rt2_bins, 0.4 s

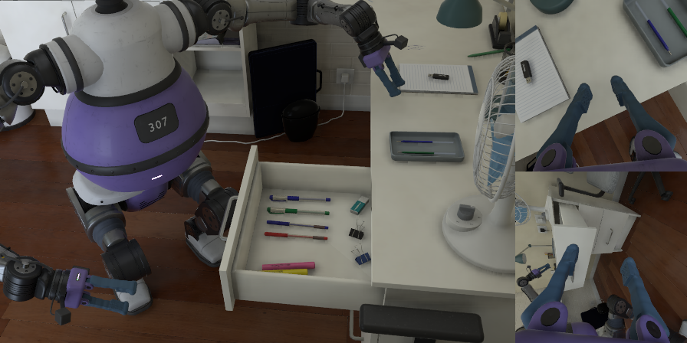R 497 -285 59, 51 76 -42, -30 -30 -91, 70. L 458 559 212, 47 28 -84, 50 -86 -1, 33. Camera 1260 -421 1000, -63 41 -65, 59 80 -6

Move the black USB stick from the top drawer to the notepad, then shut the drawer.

0 128 127 128 128 128 128 76 133 55 127 128 128 129 171
